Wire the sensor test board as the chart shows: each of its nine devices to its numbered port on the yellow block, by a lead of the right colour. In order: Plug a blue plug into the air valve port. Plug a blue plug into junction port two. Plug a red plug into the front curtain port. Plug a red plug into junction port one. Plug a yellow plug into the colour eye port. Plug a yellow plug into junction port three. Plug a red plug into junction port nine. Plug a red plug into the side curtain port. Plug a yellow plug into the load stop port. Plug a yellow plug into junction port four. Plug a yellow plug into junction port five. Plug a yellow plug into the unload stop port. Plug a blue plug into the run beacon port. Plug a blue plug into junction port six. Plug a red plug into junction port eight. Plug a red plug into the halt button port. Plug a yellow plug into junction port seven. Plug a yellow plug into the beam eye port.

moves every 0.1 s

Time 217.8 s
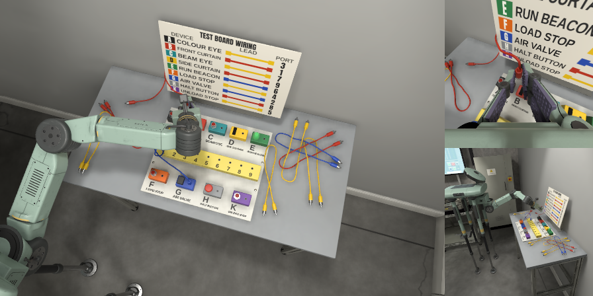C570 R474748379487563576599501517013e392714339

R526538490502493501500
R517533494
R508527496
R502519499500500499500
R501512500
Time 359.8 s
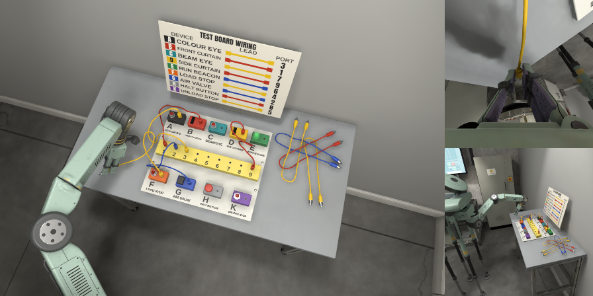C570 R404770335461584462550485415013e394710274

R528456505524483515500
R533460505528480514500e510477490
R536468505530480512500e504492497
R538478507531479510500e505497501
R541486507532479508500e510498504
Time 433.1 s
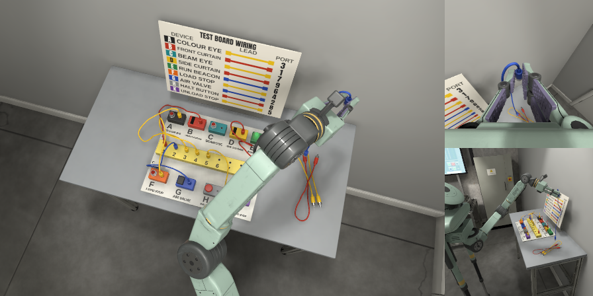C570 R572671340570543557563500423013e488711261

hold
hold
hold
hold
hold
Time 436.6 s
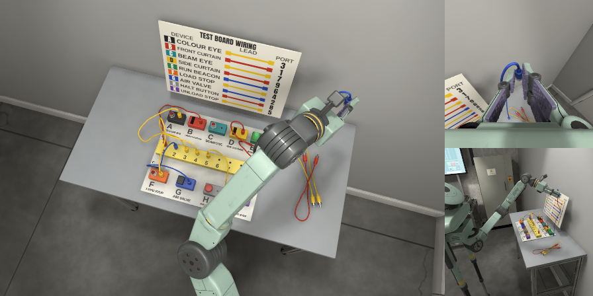C570 R572671340570543557563500423013e488711261

hold
hold
hold
hold
hold
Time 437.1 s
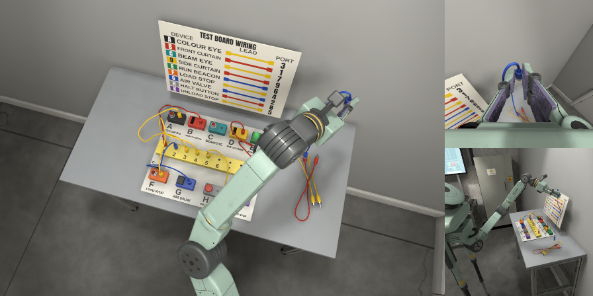C570 R572671340570543557563500423013e488711261

hold
hold
hold
hold
hold
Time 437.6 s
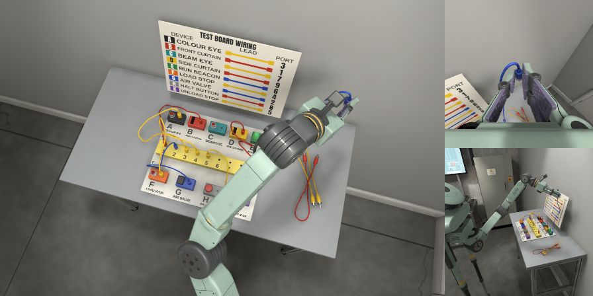C570 R572671340570543557563500423013e488711261

hold
hold
hold
hold
hold
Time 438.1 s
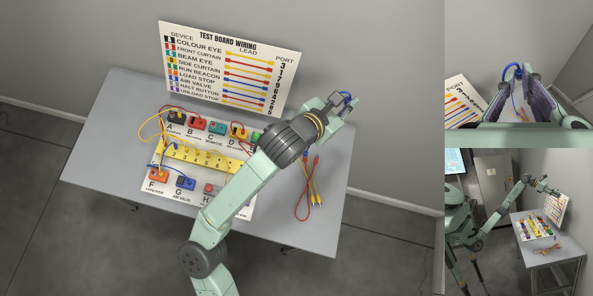C570 R572671340570543557563500423013e488711261

hold
hold
hold
hold
hold
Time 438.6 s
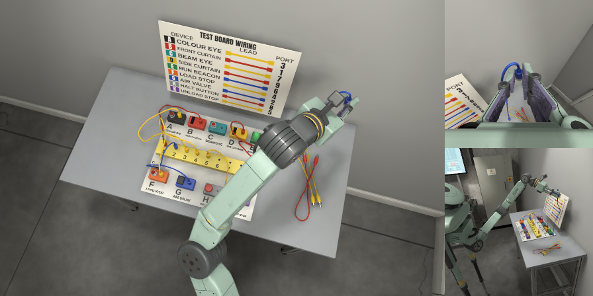C570 R572671340570543557563500423013e488711261

hold
hold
hold
hold
hold
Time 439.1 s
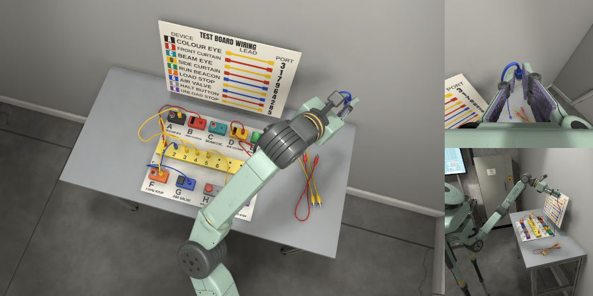C570 R572671340570543557563500423013e488711261

hold
hold
hold
hold
hold
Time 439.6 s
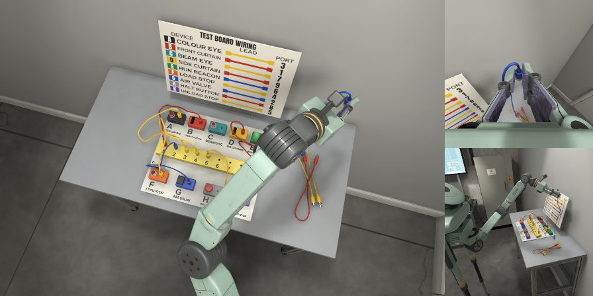C570 R572671340570543557563500423013e488711261

hold
hold
hold
hold
hold
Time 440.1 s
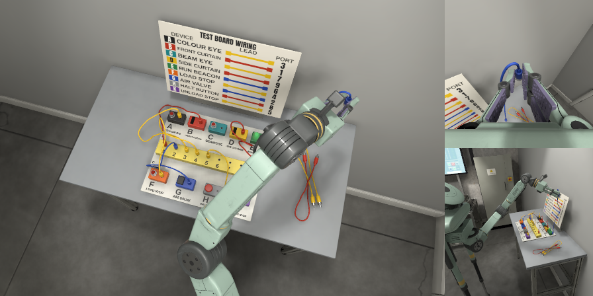C570 R572671340570543557563500423013e488711261

hold
hold
hold
hold
hold
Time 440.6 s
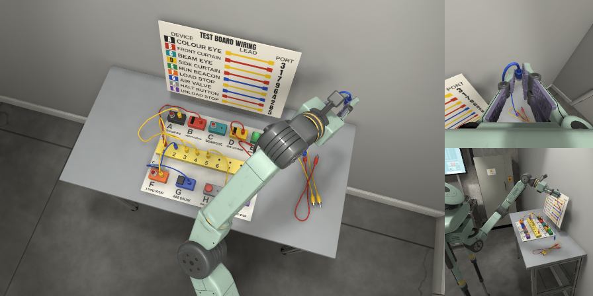C570 R572671340570543557563500423013e488711261

hold
hold
hold
hold
hold
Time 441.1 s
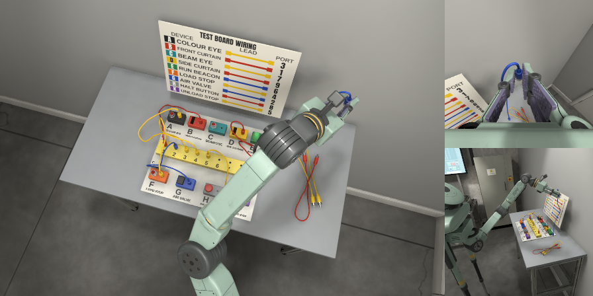C570 R572671340570543557563500423013e488711261

hold
hold
hold
hold
hold
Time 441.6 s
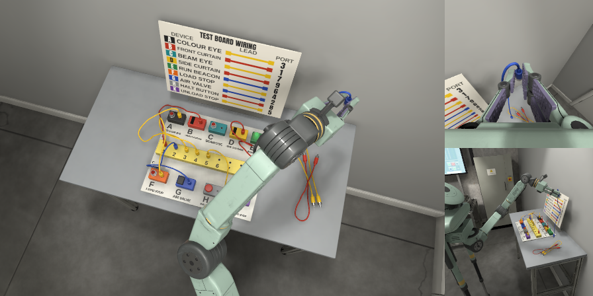C570 R572671340570543557563500423013e488711261

hold
hold
hold
hold
hold
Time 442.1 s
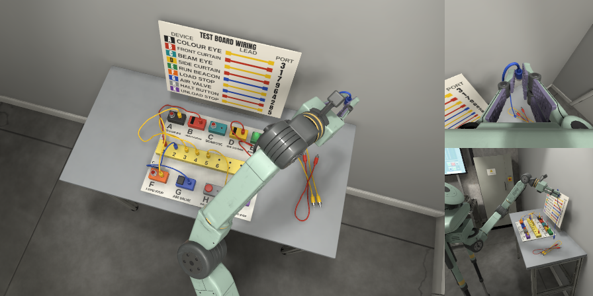C570 R572671340570543557563500423013e488711261

hold
hold
hold
hold
hold
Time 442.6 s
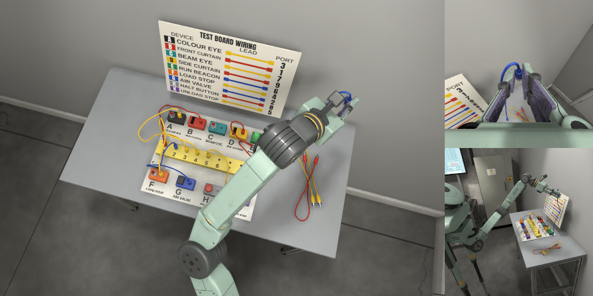C570 R572671340570543557563500423013e488711261

hold
hold
hold
hold
hold
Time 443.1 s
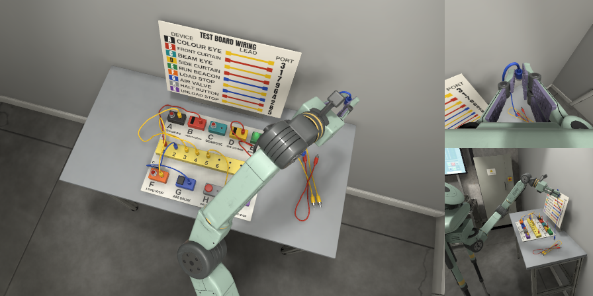C570 R572671340570543557563500423013e488711261

hold
hold
hold
hold
hold
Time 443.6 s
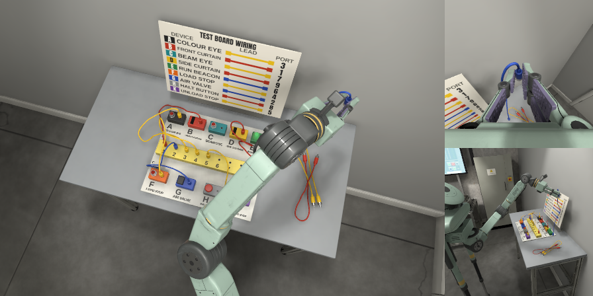C570 R572671340570543557563500423013e488711261

hold
hold
hold
hold
hold
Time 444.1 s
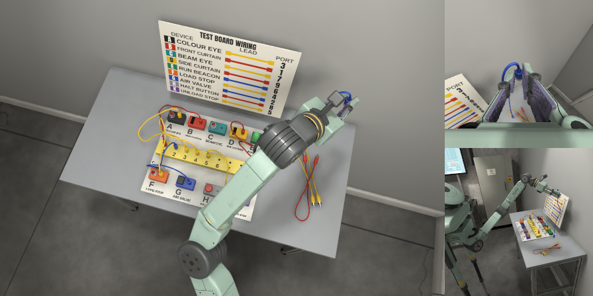C570 R572671340570543557563500423013e488711261

hold
hold
hold
hold
hold
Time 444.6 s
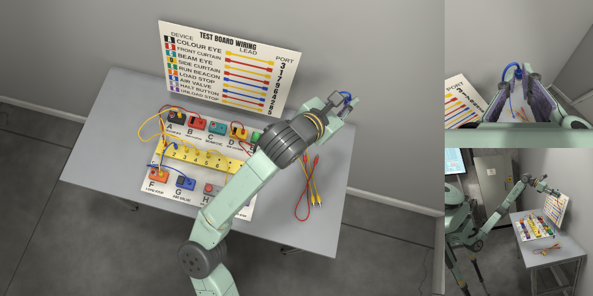C570 R572671340570543557563500423013e488711261

hold
hold
hold
hold
hold
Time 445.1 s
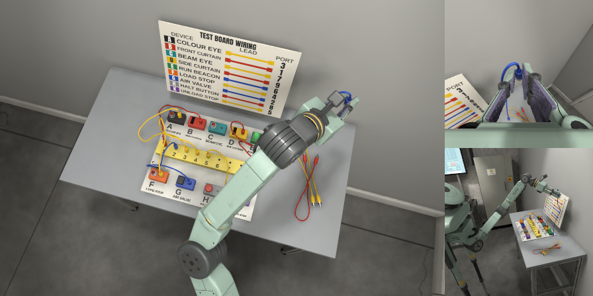C570 R572671340570543557563500423013e488711261

hold
hold
R508503499
R516506498
R520508498
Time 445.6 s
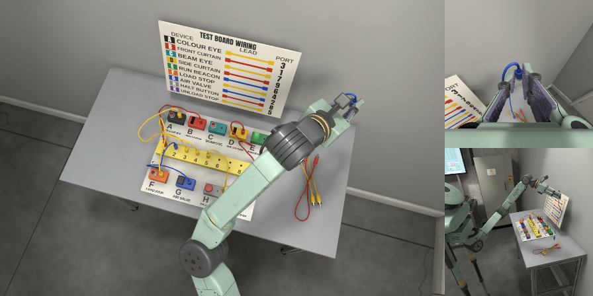C570 R576672340569544557563500423013e489711261

R519507498
R518507498
R519507498
R519507498
R519508497
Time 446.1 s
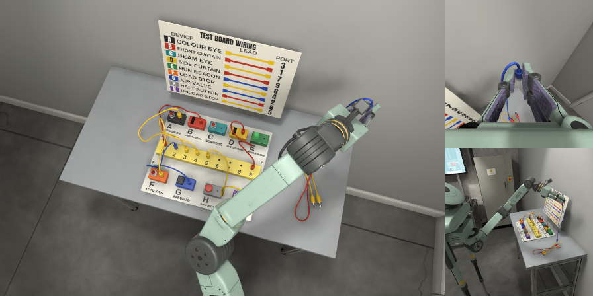C570 R587676339569544557563500423013e493712263

R519508497
R518507498
R518507498499500500500
R518508498
R511509499
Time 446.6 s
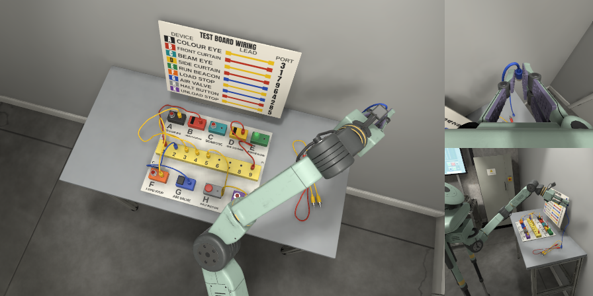C570 R597681337569544557563500423013e497713264

R503510499
R498510500
R496510501
R494510502e494511502
R491512502499499500500
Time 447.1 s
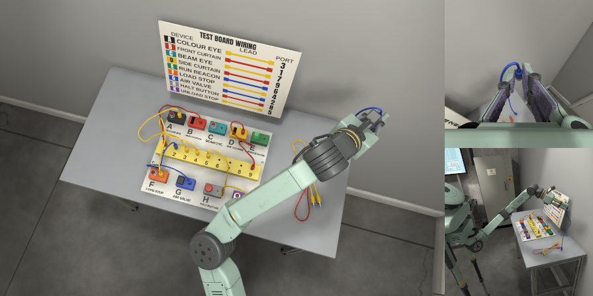C570 R595687338569544557564499423013e494717265

R482517505496494501500
R471523508493488503500
R462531511489479504500
R457538514486470505500
R458541515486464505500
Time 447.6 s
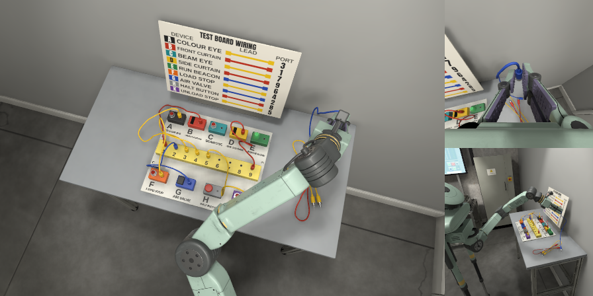C570 R579701343547557568585493447013e486716262

R463540515488462505500e510494502
R465541515490459504500e520498508
R468541515493458504500e525495507
R469540514497459505500
R468541513500458505500
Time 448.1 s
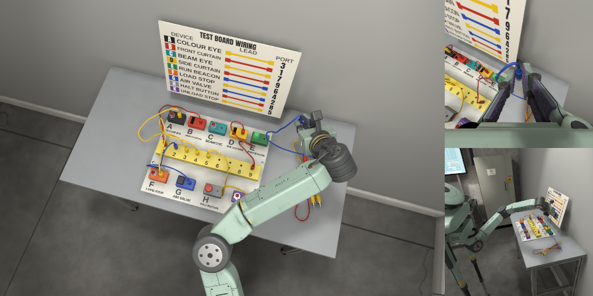C570 R558726352482569570596497528013e495713264

R466544515503458506500
R466547515505461506500
R471551513506468506500e528519513
R477553510506476506500
R486549506504487503500
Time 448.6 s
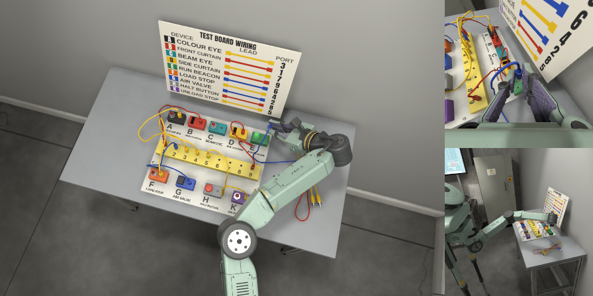C570 R542753359438559551563499577013e510721270

R494542503
R497532501
R499523500
R501513500
hold
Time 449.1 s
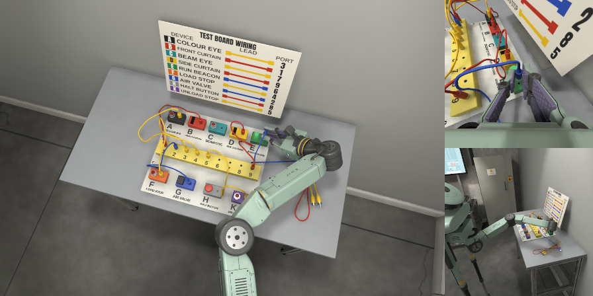C570 R541766359437559551563499578013e508729272

hold
hold
R501503500499500502500
R502507499499500504500
R502508499
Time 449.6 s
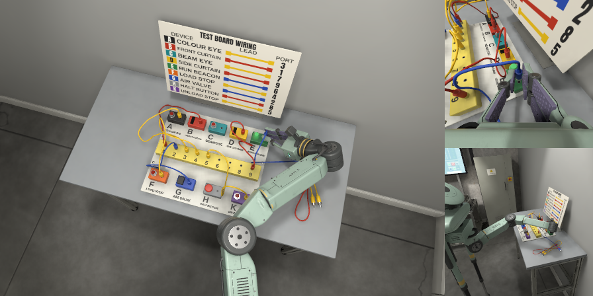C570 R542768359436557551563502578013e510730272

R500508499
R499507500
R499507500
hold
R500503500499499500500
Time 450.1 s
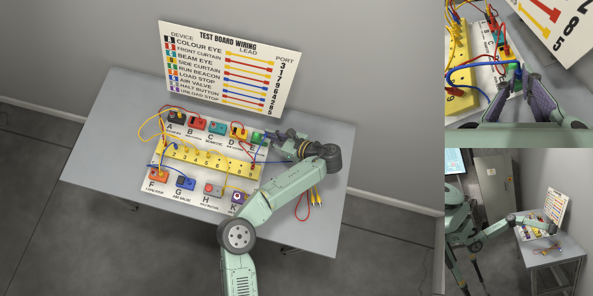C570 R541770359435557551563502578013e510731273

hold
hold
R499506500500500500500
R499509499501500500500
R499511499
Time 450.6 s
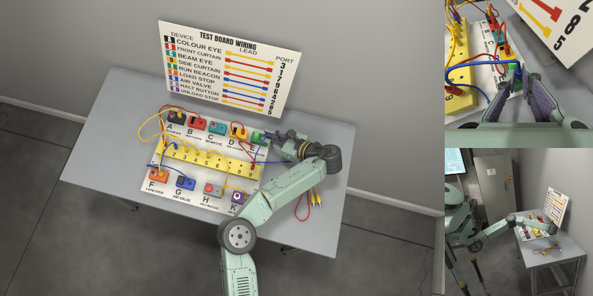C570 R541771359435555552562500578013e510732273

R499513500
R499513501
R499509501
R499505500
R500502500
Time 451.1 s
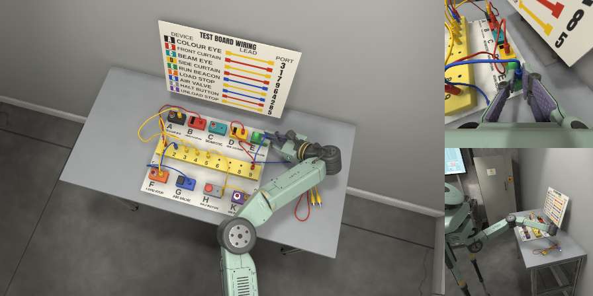C570 R541772359435556551562501578013e510732273

R500500500
R499498500
hold
hold
R500498499
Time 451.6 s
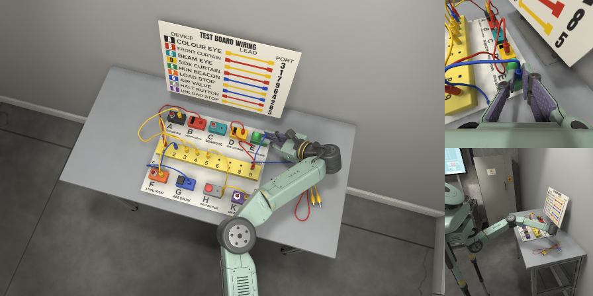C570 R541772359435557551562501578013e510732273

hold
R500498499500500500510
R500498499500500500506
hold
hold
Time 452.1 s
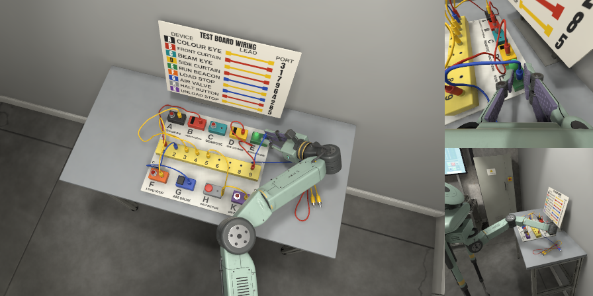C570 R541772359435557551562501578019e509732273

R504497498
R510491492
R517485488499501494500
R521481487495502483500
R519479489491503472505
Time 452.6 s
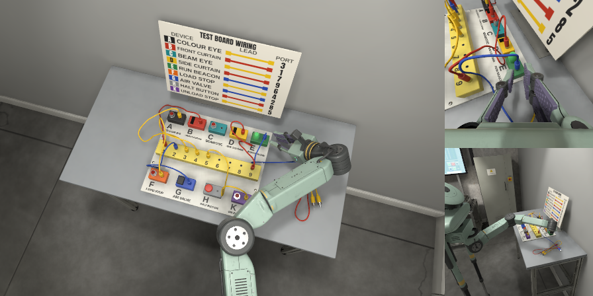C570 R549764354448570549564494577019e509729272

R517480492489503465500
R516481494487502462500
R517481495486501461500
R521484495485498462500
R527489493483496462500
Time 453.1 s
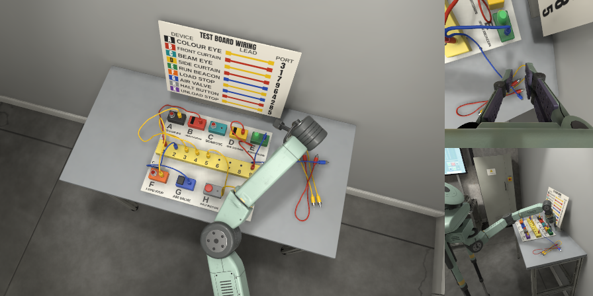C570 R560754350509596526551473582024e500731271

R536498490482493466500
R545507487482488471500
R552517487486487480500
R552526489493492491500
R546531492497497497500e521523505
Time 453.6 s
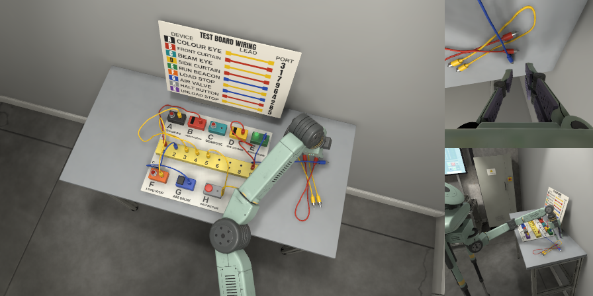C570 R586762343542590508526479594024e506742274

R535533496e518520504
R524530500500499500500e512515502
R516523502
R509514502
R503506501
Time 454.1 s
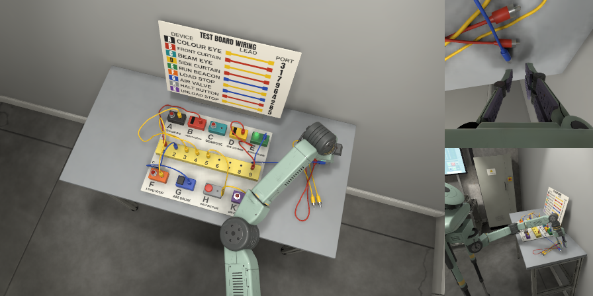C570 R596775343542590508525480595024e513750275

hold
hold
hold
R494497495500492505500
R489494490501484510500
R488496488501481510500
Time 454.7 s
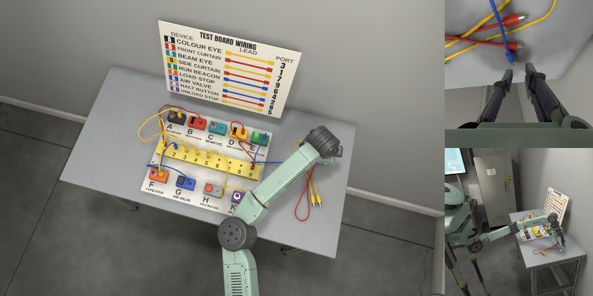C570 R593773341534593514515480597024e511748275

R489502490501483508500
R493504494501490506500
hold
hold
hold
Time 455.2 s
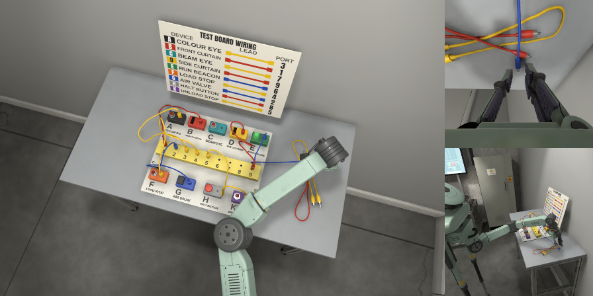C570 R590774338523595520501479598024e509747274

R505510501503503487497
R509519502506505477500
R504520503504504483500
R501515503502502493500
R497510502
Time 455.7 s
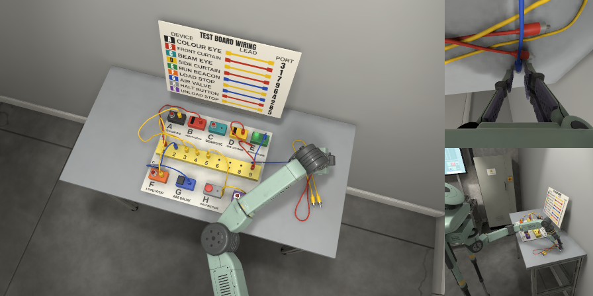C570 R592782339545586524501473596021e499760272

R492504501
R490500500
R491500499
hold
hold
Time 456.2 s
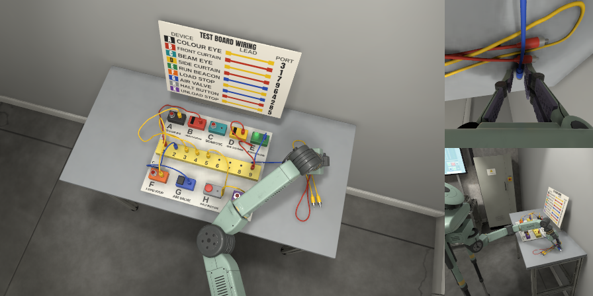C570 R588783340546586524501473596021e495762271

R500500500
hold
hold
R500501500
R500502500500500500487
hold
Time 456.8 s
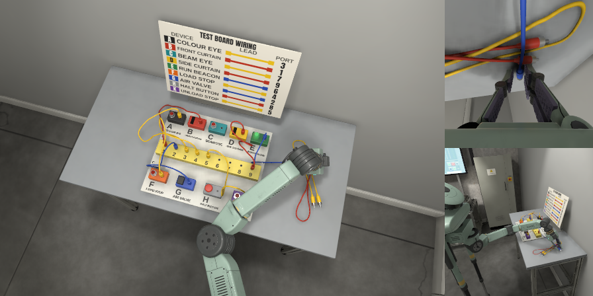C570 R588783339546586524501473596020e495762271

hold
hold
hold
hold
R500500500500500500495
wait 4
